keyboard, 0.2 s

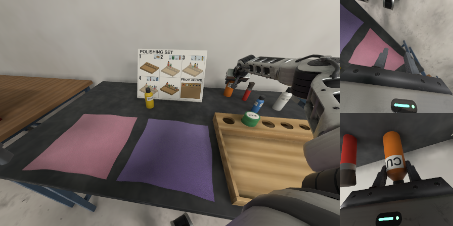R 395 305 686, 20 73 65, -96 1 28, 49. L -337 196 101, 0 100 0, -91 0 -41, 44. Base. Head -24 39. Camera 398, 0 63 78, 100 0 0

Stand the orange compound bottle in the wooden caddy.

R> a4 r21 s9 e2 x10
